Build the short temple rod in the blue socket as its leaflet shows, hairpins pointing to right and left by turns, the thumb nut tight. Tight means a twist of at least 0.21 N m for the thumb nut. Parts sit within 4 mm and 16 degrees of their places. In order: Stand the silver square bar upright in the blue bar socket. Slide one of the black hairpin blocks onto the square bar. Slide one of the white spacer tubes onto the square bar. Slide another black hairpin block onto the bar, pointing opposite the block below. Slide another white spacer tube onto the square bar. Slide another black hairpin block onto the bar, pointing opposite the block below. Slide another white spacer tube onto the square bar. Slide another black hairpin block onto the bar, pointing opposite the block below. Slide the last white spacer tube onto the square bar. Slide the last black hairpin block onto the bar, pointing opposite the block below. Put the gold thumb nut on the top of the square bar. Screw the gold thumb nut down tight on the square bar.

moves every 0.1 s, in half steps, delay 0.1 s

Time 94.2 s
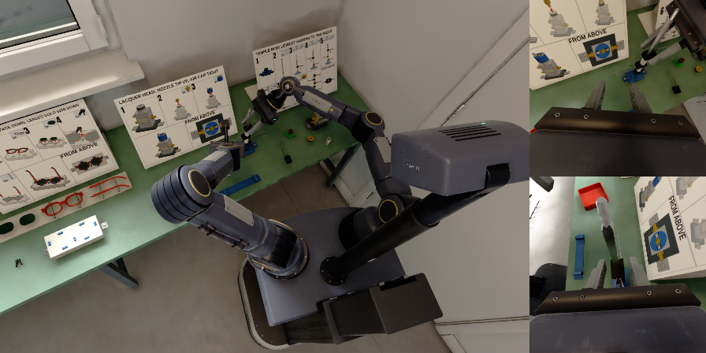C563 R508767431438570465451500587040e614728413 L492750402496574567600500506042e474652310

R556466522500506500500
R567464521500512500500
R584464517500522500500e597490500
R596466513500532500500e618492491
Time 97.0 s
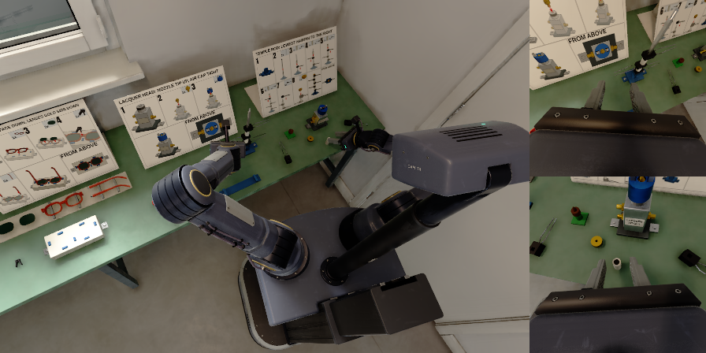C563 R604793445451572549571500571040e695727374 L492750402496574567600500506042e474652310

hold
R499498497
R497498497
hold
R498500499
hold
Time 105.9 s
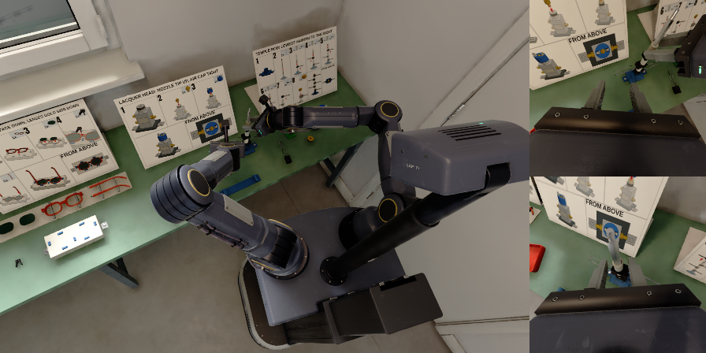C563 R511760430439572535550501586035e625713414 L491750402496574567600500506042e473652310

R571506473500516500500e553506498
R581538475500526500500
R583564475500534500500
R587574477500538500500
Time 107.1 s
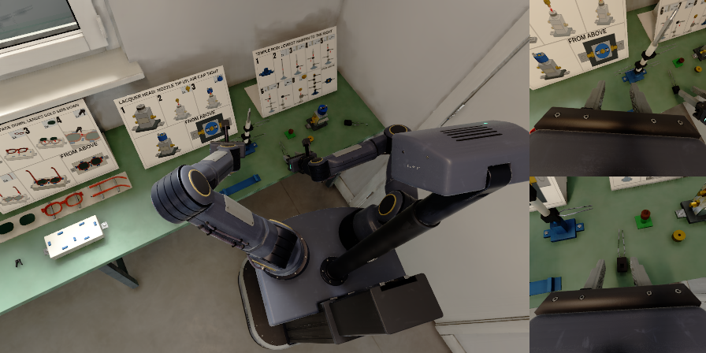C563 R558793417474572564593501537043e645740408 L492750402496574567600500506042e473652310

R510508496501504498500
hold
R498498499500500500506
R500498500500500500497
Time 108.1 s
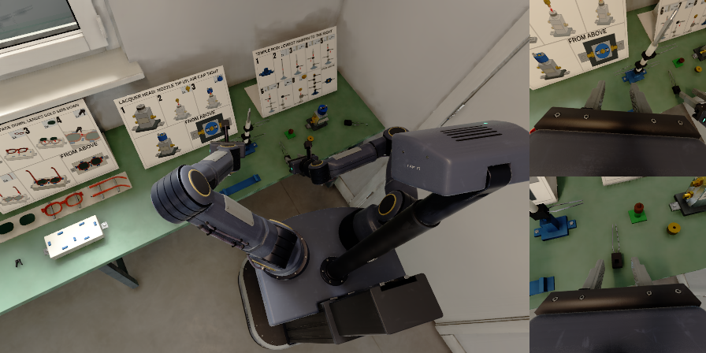C563 R559794417475572565593500536046e645740408 L492750402496574567600500506042e473652310

R495526524500494500500
R496534526500494500500
R494536519500494500500
R496532509
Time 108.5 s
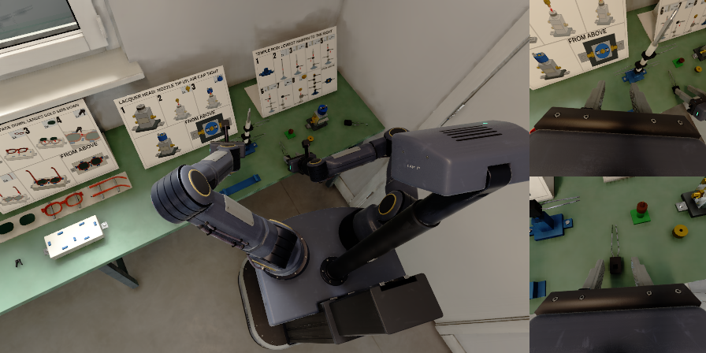C563 R558801422473572564592500539046e646741407 L492750402496574567600500506042e473652310

R499528502
R501516498
R501506498
hold
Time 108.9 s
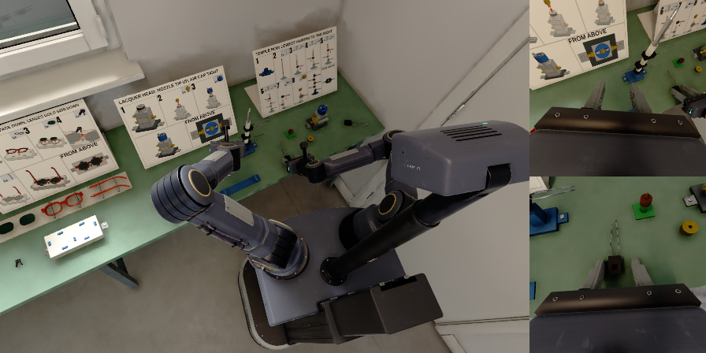C563 R557805422472572564592500540046e646743407 L492750402496574567600500506042e473652310

R501498498500500500460
R501498498500500500460
R501498498500500500460
hold
R501498498500500500460
hold
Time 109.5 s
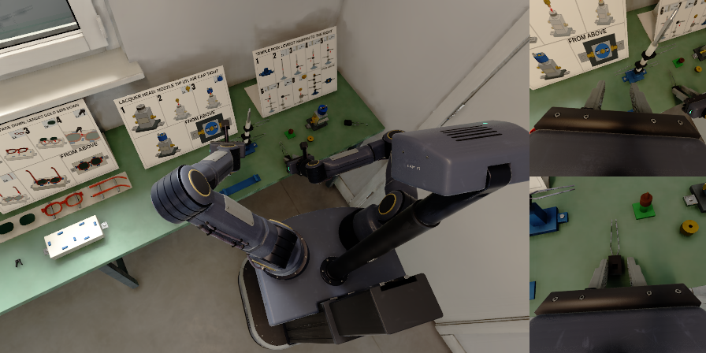C563 R557805422472572564592500540022e646743407 L492750402496574567600500506042e473652310

hold
hold
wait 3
R503474497
R503448493502498501500
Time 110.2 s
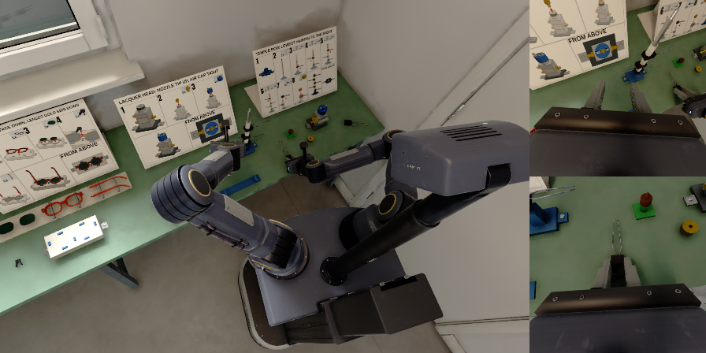C563 R558803422472572563592500540021e646743407 L492750402496574567600500506042e473652310

R493424484502492501500
R484416474500482500500
R471414465500472500500e501440513
R463418457500464500500e503444510
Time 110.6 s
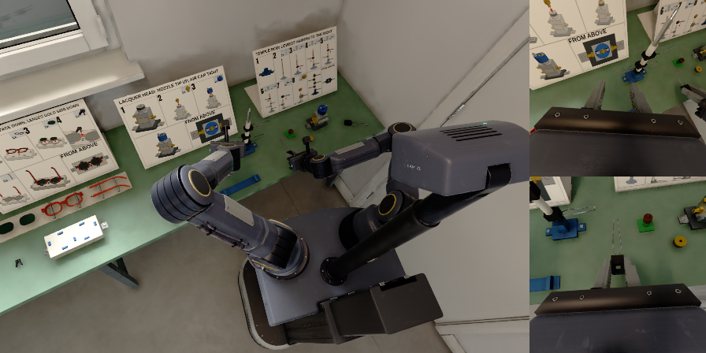C563 R555787417465572560587500550021e647732410 L492750402496574567600500506042e473652310

R457418452500460500500
R457416452500458500500
R459418453500458500500
R459418453499458502500
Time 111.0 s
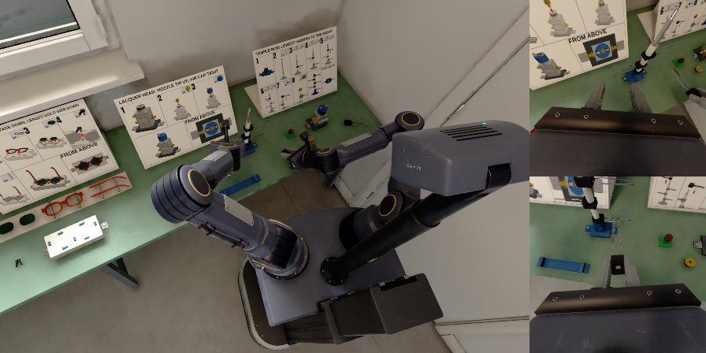C563 R546771408450572548569500573021e646718411 L492750402496574567600500506042e473652310

R454422458499458502500e501434498
R451426465500458500500e493444497
R445432480500460500500
R439434491500458500500
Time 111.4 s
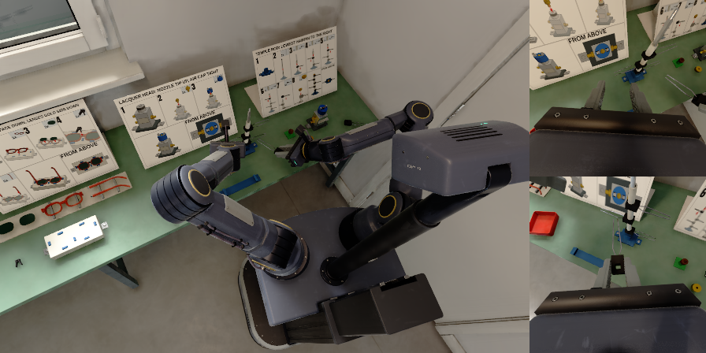C563 R536756401438572531545500589021e645705411 L492750402496574567600500506042e473652310

R431440505499458502500
R428444514499458502500e466486504
R426450522502460501500e458504509
R425452526502458501500e444518512
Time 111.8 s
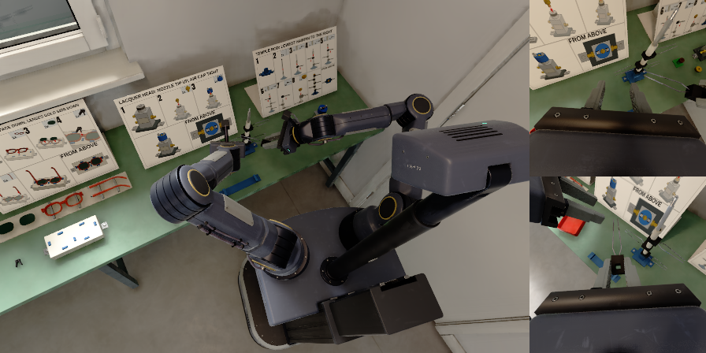C563 R521744404432572512517500599021e638700411 L492750402496574567600500506042e473652310

R425452526502458501500e435524512
R425452526500460500500e426530511
R425452526500460500500
R432456524502464501500
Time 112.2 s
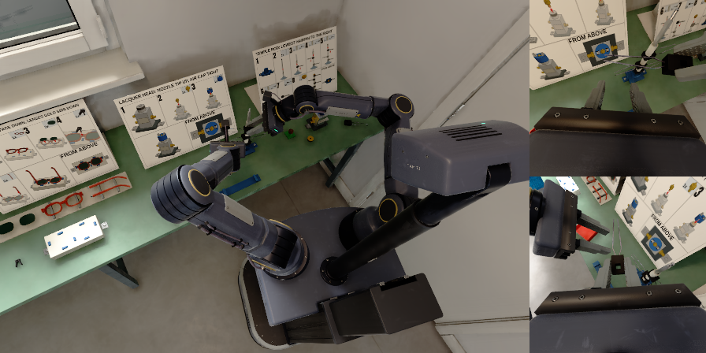C563 R505734410431572491488500599021e622705413 L492750402496574567600500506042e473652310

R448466518501470503500
R466476510501480503500
R485488505502490501500
hold
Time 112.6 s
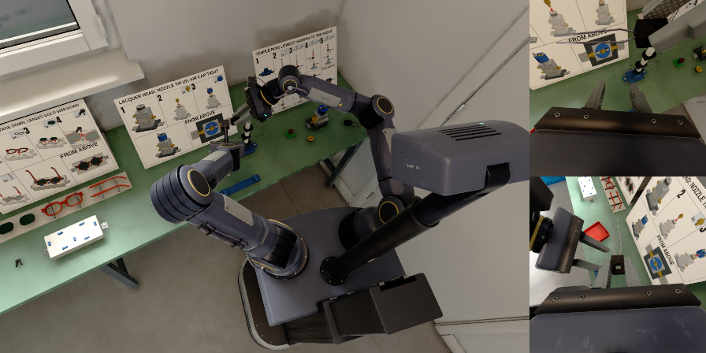C563 R496729412433572481472500596021e611707413 L491750402496574567600500506042e473652310

R503498499500500500500
R503498499
B500499500
B502493504
R503498499 B505483510
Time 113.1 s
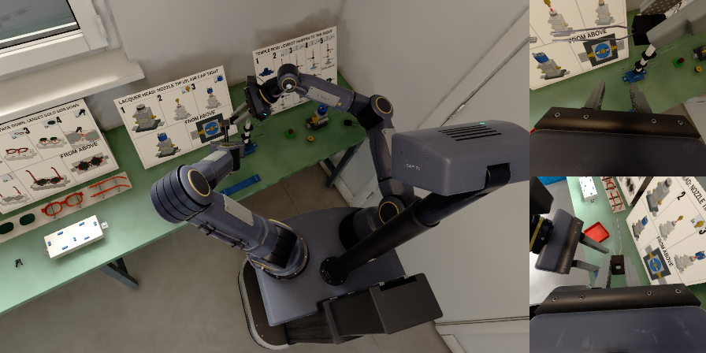C563 R497729412433572480472500596021e611707413 L492750402496574567600500506042e474652310

B508470517
B512458524
B515448530
B517441534
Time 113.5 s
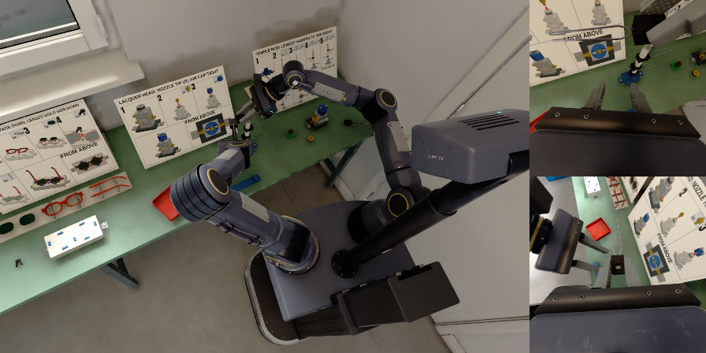C563 R506729417435572475465500594021e618707424 L502750405491574567599500514042e488652312

B518437536
B519435537
B519437536
B518441534
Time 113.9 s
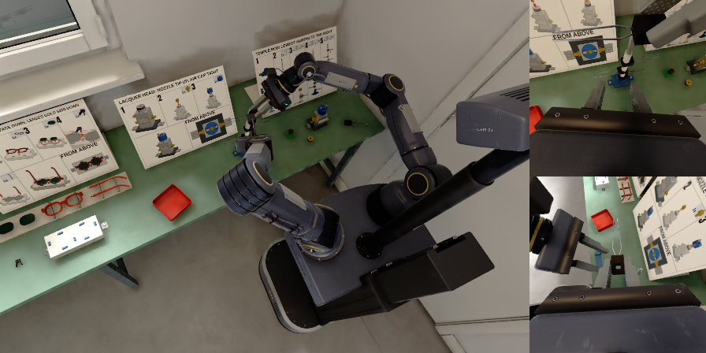C563 R517729423438572469455500589021e628707442 L514750411484574565597500524042e510652317

B515449530
B512458524
R500498496 B508470517
B505482510
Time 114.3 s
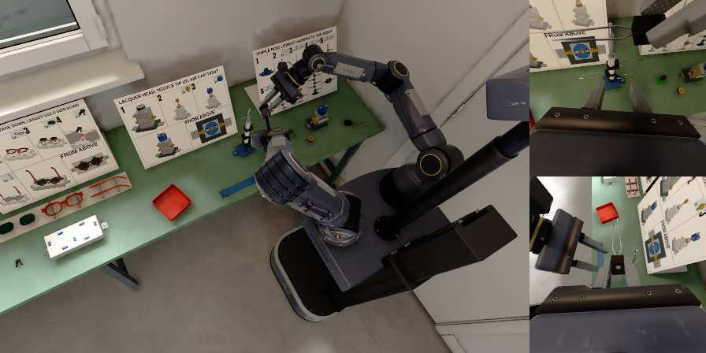C563 R523729427440572465450500587021e634707455 L521750416480574564596500530042e525652322

hold
hold
hold
hold
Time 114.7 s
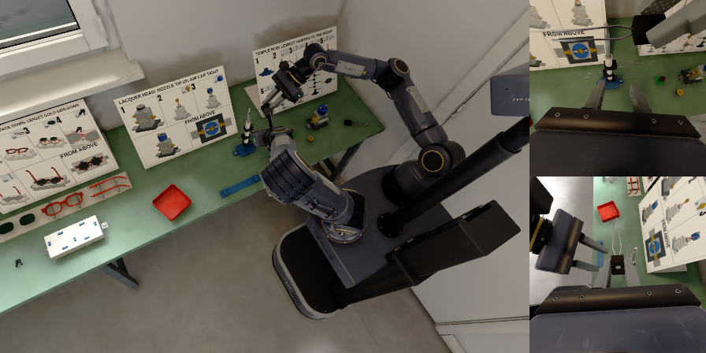C563 R523729427440572465449500586021e634707456 L521750416480574564595500530042e526652322

hold
hold
hold
R484502502
